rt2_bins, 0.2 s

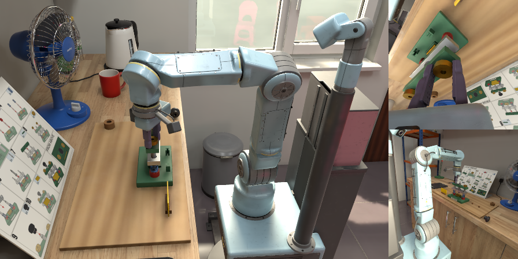R 408 158 152, 0 0 -100, 54 84 0, 29. Base. Camera 358 889 664, -8 -84 -54, -100 8 1

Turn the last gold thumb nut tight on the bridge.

0 131 126 128 127 127 62 184 128 128 128
